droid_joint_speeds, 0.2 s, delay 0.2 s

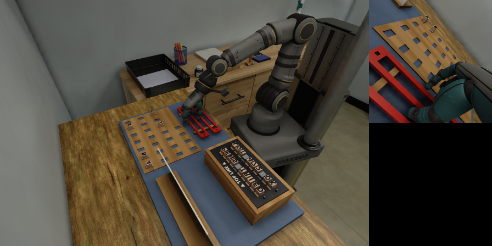R joints -15 -17 -16 130 8 30 -20, 417 19 39, 0 0 -100, 98 21 0, 20, tips 19 14 105, 18 64 105, 5 28 69. Torso joints 380. Base. Camera 601 609 550, -19 -73 -65, -96 27 -1

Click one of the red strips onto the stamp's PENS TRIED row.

[0.00, 0.00, 0.00, 0.00, 0.00, 0.00, 0.00, 0.83, 0.000, 0.021, 0.000, 0.000, -0.019, 0.000, 0.000, 0.000, 0.000, 0.000, 0.000, 0.000, 0.00]
